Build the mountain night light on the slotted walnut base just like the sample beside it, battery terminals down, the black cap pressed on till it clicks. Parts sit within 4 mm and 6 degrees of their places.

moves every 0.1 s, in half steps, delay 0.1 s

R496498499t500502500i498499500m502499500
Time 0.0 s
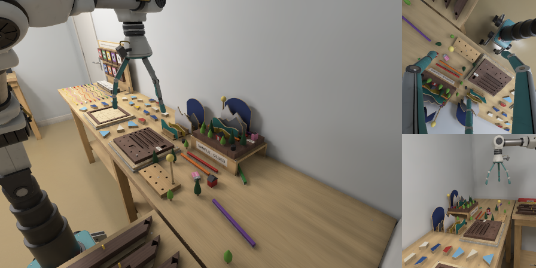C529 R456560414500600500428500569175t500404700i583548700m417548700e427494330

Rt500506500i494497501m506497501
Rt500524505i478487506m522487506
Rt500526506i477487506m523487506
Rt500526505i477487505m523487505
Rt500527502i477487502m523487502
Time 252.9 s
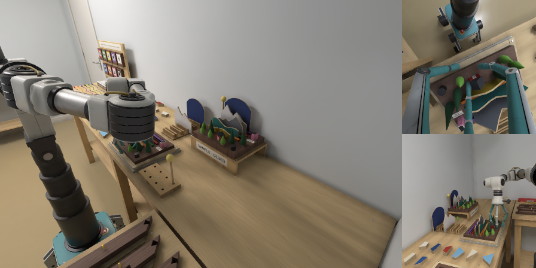C529 R414627450488598512524491597053t500467700i528516699m471515700e461550362

hold
Rm501502500
hold
R498496501m502502500
R501490496
R506480492
R503470491
R502464493m500499500
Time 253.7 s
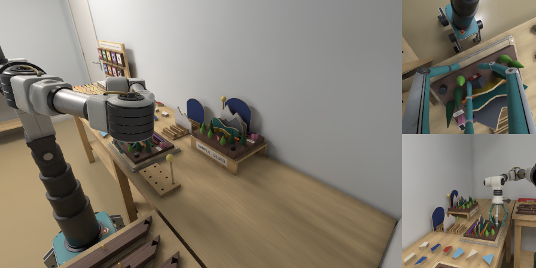C529 R415626449487598512524491597053t500467700i528516699m472517700e461549361

R497472499m499499500
hold
R496494501
hold
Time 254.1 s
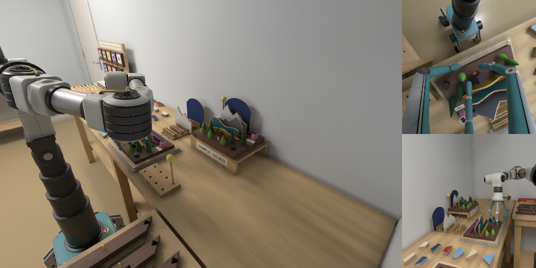C529 R415621448487598512524491597053t500467700i528516699m472517700e460548359

hold
R499476503
R505452509500502500500
R522428531497508499500
R542420554495514497500e521466546
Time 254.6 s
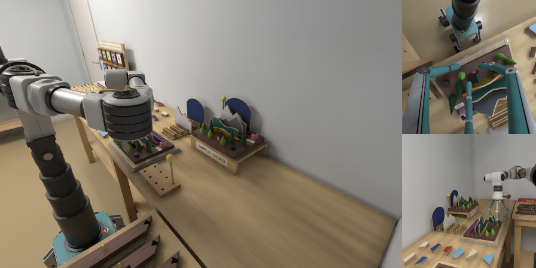C529 R416618449488598513524491597053t500467700i528516699m472517700e460547360

R565414580493520498500
R579416597491526499500
R586424607491528497500
R592438612492530496500
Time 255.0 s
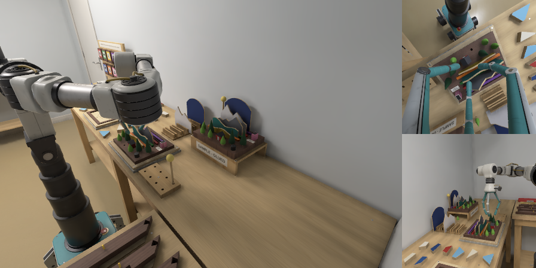C529 R425604460489599510534494594053t500467700i528516699m472517700e465541371

R595458617492530494500e519474601
R598474618492532494500
R601488621492532494500
R601496621494532494500
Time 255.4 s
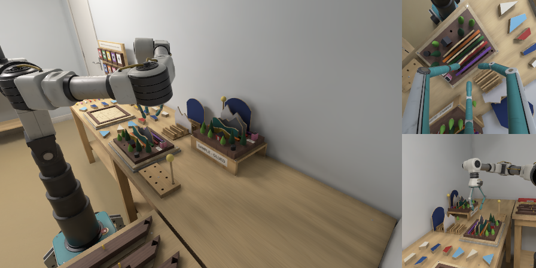C529 R442596479492600506550498587053t500467700i528516699m472517700e469537390

R603504621493532492500
R600506619493532492500
R594508613495532491500e487490611
R584510601495528491500e481488600
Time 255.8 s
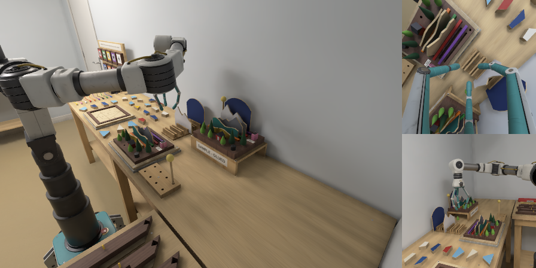C529 R460596500496600502565501576053t500467700i528516699m472517700e469535410

R564518576498522492500e484498574
R543522551500514494500
R520520525
R507510510
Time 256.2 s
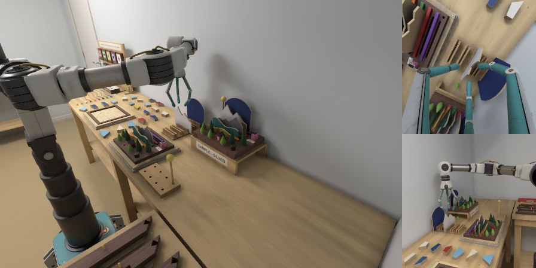C529 R472599514499600499575501566053t500467700i528516699m472517700e466534426

hold
hold
hold
Rt500507500i494496500m507496500
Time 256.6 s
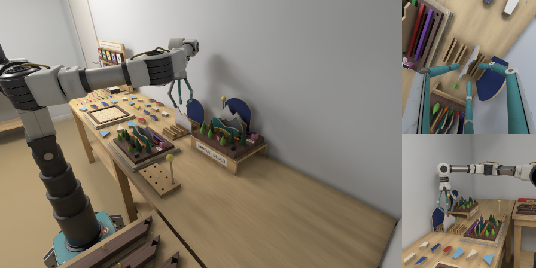C529 R474601516500600500576500565053t500467700i528516699m472517700e465535427

Rt500506501
Rt500506501i494497500
Rt500506500i497499500
Rt500508499
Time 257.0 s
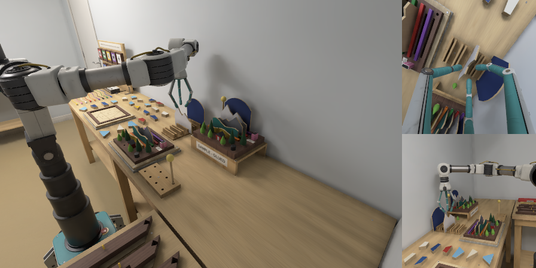C529 R474601516500600500576500565038t500474701i522513699m478513700e465535427

Rt500508499
Rt500507499
Rt500504500
hold
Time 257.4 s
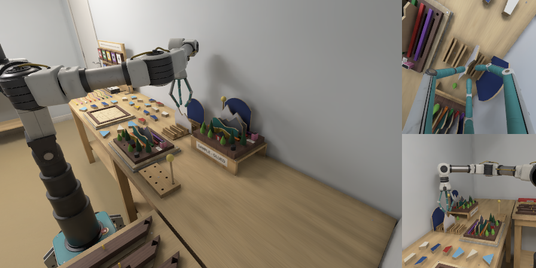C529 R474601516500600500576500565031t500484699i521512699m479513700e465535427

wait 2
R496516501
R496536501
R497560499
R497570499498500501500
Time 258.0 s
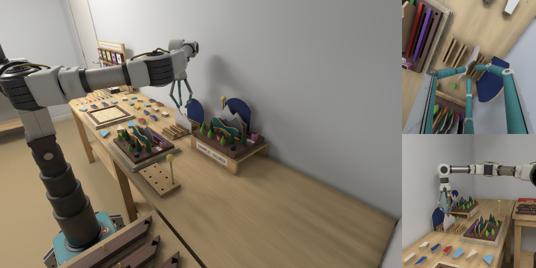C529 R474603516500600500576500565030t500485700i521512699m479513700e466536427

R497568499
R496556499
R496536499
hold
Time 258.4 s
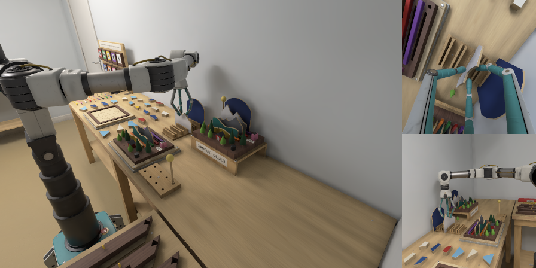C529 R474615515500600499576501565030t500485700i521512699m479513700e466542427

hold
hold
hold
Rt500508498i495497500m506496500
hold
